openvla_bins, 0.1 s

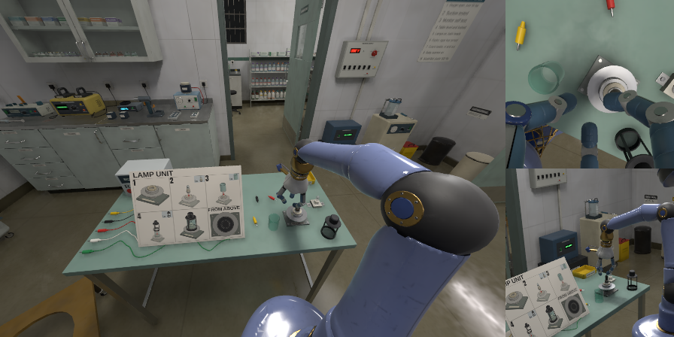R 154 129 683, -3 72 69, 99 -7 11, 31, tips 0 -24 146, 21 12 146, -20 11 146. Camera 1467, 0 -81 -59

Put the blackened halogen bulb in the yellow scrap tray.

136 127 132 122 121 120 61 128 128 128 128 128 128 128 128 128
